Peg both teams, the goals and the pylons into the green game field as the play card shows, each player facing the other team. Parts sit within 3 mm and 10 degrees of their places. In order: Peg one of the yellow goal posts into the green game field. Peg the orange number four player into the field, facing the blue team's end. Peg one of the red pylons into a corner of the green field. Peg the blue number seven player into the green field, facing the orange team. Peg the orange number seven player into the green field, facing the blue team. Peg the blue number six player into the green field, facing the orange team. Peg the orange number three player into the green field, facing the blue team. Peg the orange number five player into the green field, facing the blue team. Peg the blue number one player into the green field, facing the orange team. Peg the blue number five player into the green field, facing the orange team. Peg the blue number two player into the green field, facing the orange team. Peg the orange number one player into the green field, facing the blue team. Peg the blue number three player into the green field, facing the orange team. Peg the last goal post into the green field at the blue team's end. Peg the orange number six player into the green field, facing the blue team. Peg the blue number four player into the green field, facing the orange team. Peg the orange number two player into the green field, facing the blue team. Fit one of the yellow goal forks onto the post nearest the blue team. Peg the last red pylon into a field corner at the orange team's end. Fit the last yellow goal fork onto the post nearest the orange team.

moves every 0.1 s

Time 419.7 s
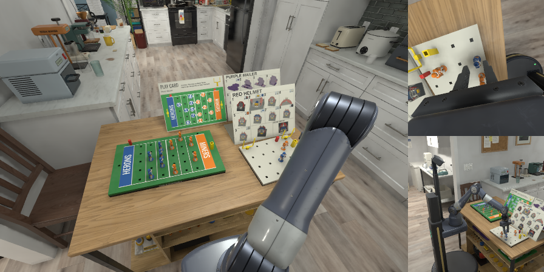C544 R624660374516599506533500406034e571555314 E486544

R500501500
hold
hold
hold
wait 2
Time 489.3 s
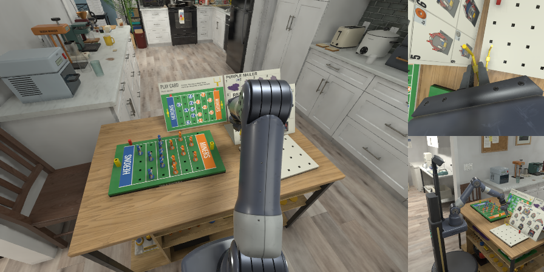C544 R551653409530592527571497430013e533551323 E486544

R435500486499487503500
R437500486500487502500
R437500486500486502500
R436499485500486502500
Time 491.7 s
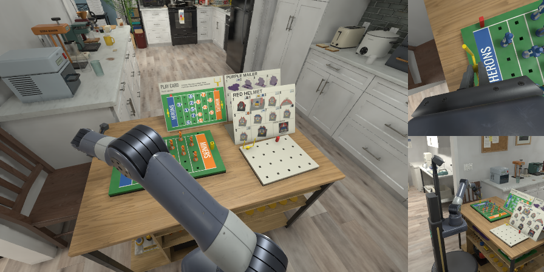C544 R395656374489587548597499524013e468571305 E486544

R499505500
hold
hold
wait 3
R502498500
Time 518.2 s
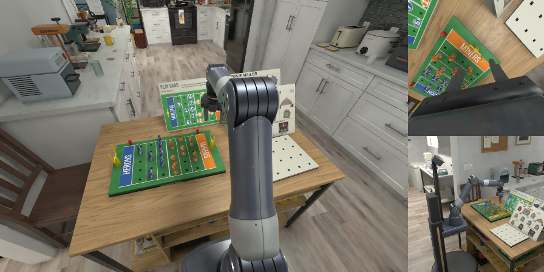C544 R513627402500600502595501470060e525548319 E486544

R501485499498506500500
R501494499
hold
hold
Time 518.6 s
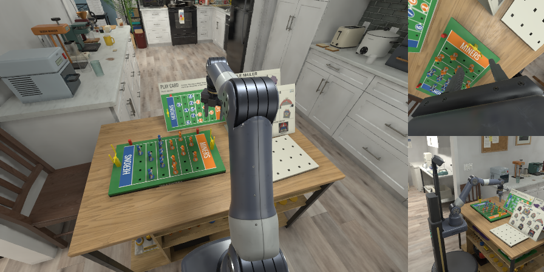C544 R514623402500600500594500465060e525548319 E486544

hold
hold
hold
hold
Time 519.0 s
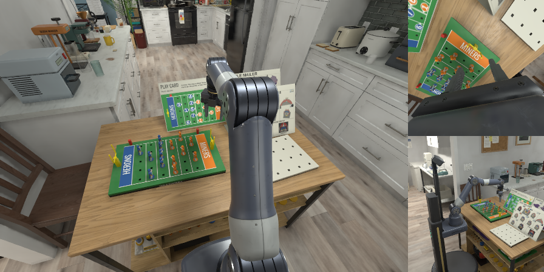C544 R514623402500600500594500465060e525548319 E486544

R500499499
hold
hold
hold
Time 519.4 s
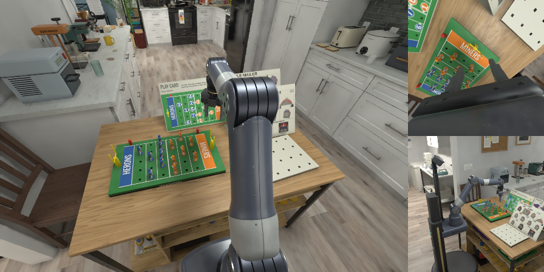C544 R514623402500600500594500465060e525548319 E486544

done
